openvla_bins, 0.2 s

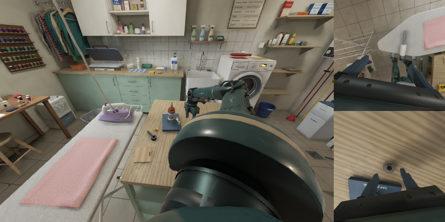R 171 58 820, 0 83 55, 45 49 -75, 59. L -515 196 -49, 0 84 55, 53 -47 71, 110. Base. Head -58 33. Camera 565, 0 -84 -55

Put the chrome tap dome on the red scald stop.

128 143 138 128 128 128 137 128 128 128 128 128 128 255 128 128 128 128 128
